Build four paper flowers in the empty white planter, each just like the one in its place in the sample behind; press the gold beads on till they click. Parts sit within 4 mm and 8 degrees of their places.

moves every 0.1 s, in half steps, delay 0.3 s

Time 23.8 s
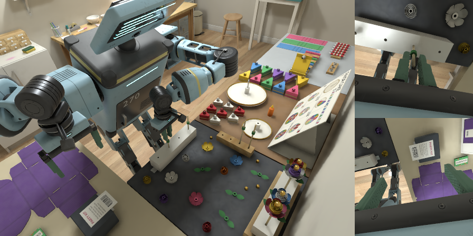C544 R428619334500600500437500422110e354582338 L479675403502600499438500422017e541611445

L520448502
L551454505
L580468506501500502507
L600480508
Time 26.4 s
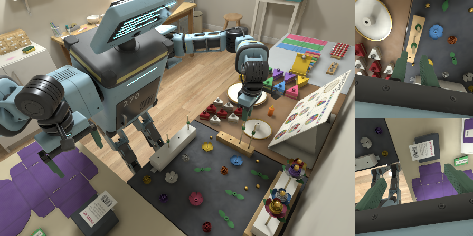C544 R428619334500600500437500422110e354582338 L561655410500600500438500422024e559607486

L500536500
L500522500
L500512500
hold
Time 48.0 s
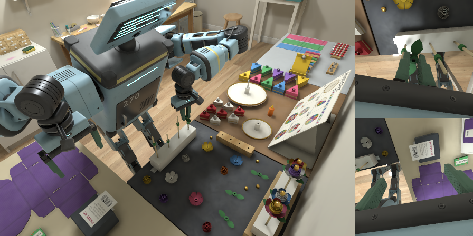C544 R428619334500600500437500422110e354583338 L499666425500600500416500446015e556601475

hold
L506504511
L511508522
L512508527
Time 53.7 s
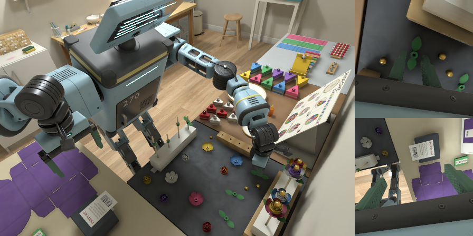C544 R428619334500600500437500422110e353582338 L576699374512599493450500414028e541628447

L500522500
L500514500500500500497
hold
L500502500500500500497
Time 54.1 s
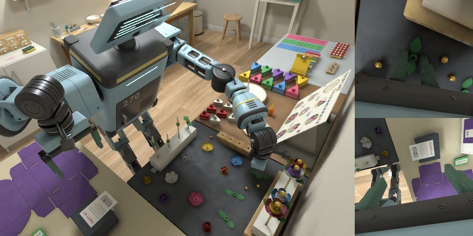C544 R428619334500600500437500422110e353582338 L576704373512599493450500414022e540631446

hold
L500502500502500499497
hold
L500502500500500500500
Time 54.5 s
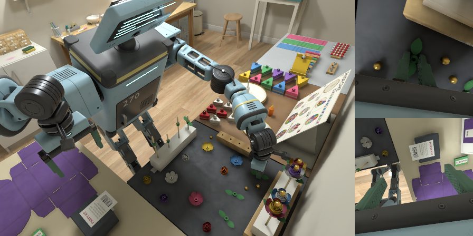C544 R428619334500600500437500422110e353582338 L576705373512599493450500413016e539632445

hold
hold
L498488501500504500500
L494472502500508500500
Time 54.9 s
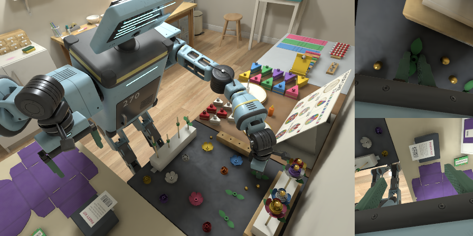C544 R428619334500600500437500422110e353582338 L576705373512599493450500413015e539632445

L475458508500508500500
L453454515500510500500
L434456523500512500500
L419460528501512502500e532458546
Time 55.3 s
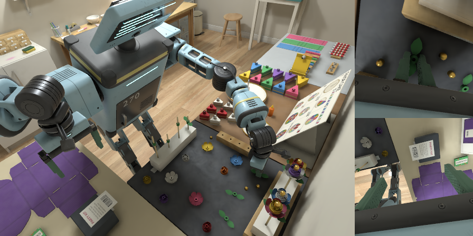C544 R428619334500600500437500422110e353582338 L574701373512599492447500415015e541630447

L409464531501512502500e525460537
L405466532501514502500
L405466532500514500500
L406466531500514500500
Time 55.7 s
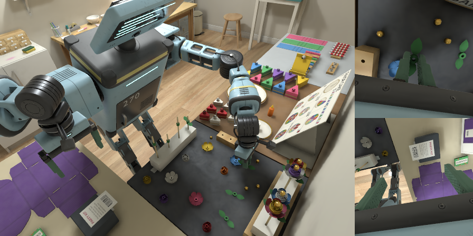C544 R428619334500600500437500422110e353582338 L559692378512599491439500421015e549621457

L405466532501514502500
L405466532501512502500
L406466531500512503500
L405468532501514502500e494470492
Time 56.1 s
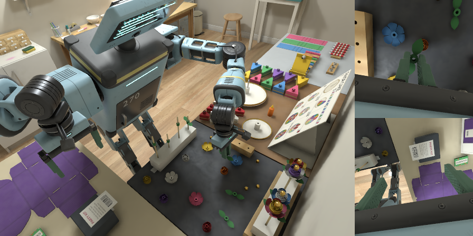C544 R428619334500600500437500422110e353582338 L540685385511599490432500427015e552614462

L403468530501514502500
L405466529501514502500
L406466531501514502500
L406466531500512500500
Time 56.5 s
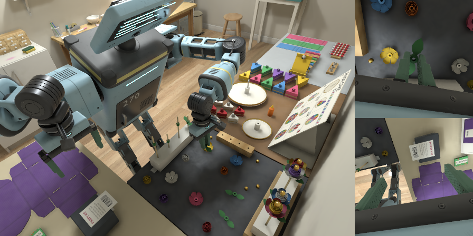C544 R428619334500600500437500422110e353582338 L519678392510599489425500434015e552609462

L415470529500512500500
L425474525501514502500
L444482517501512502500
L465488511500510500500
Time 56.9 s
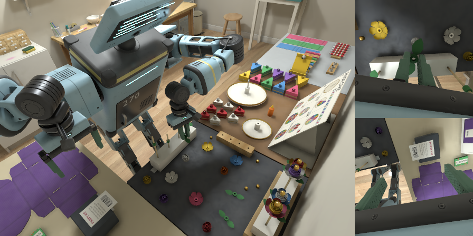C544 R428619334500600500437500422110e353582338 L496669399509599488418500443015e548603456

L482492507e495490494
Le500494500
hold
hold
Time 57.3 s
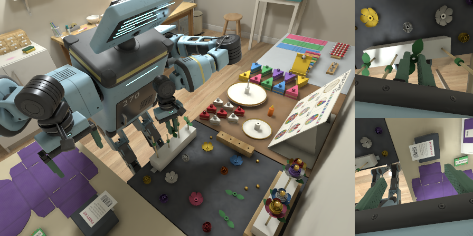C544 R428619334500600500437500422110e353582338 L485666403508599488413501450015e544601451

hold
hold
L486506499
L473510499
L472510500
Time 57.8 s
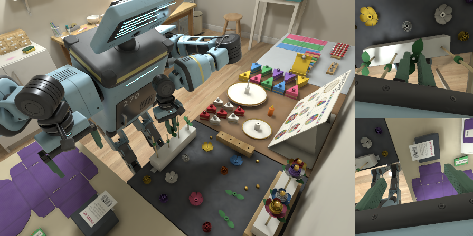C544 R428619334500600500437500422110e353582338 L485666403507599488413500450015e544600451

L477508501
L487508500
L494510499
L500512500
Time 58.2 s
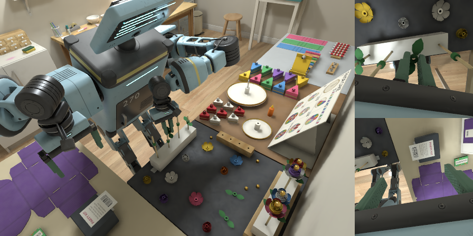C544 R428619334500600500437500422110e353582338 L480667403507599488413500450015e541601447

L500512500
L500508500
hold
hold
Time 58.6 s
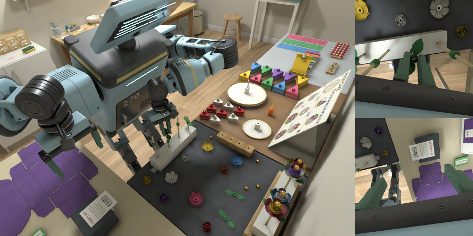C544 R428619334500600500437500422110e354582338 L478669403507599488413500450015e540602446

L500512500
L500526500
L500530500
L500528500
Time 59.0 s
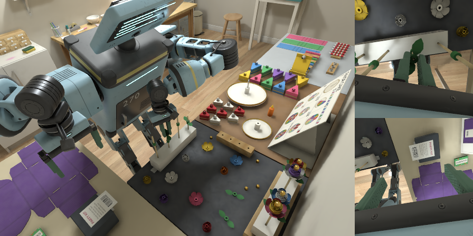C544 R428619334500600500437500422110e353582338 L478670403507599488413500450015e540603446

L500522500
L498516501
L500510500
L500506500500500500510
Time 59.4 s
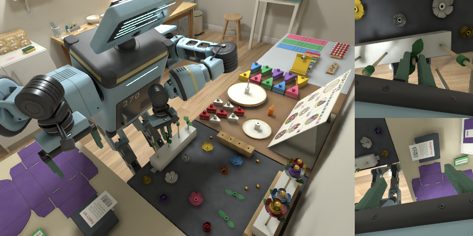C544 R428619334500600500437500422110e353582338 L479676403507599488413500450015e540606445

hold
hold
hold
hold
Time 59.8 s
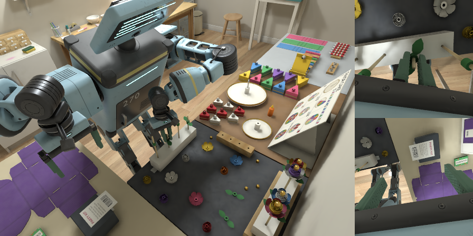C544 R428619334500600500437500422110e353582338 L479679403507599488414501450022e540608444

hold
L500484500e503484503
L500466500500502500500e502472506
L502442499501508502500
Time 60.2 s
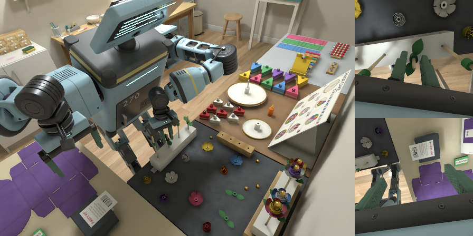C544 R428619334500600500437500422110e353582338 L478679403507599488414500450025e540608444

L505428496503512503500
L522438482504518502500
L541462471506524501540
L561496473506524501540
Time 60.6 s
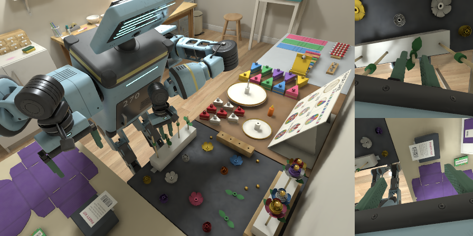C544 R428619334500600500437500422110e353582338 L478672403507599488412500452025e540603446

L571526483504524502540
L575550503504524502527
L575564522506526501500
L574572530506526501500
